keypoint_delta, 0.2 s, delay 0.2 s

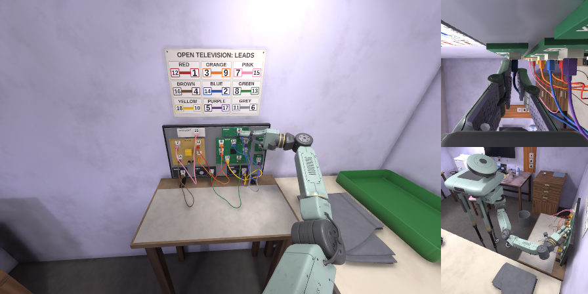R 109 262 634, -95 -3 30, -3 100 -1, 8. Base. Head -3 27. Camera 566, 0 45 89, 100 0 0

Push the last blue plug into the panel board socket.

R500502502500508500500492500 B501500500
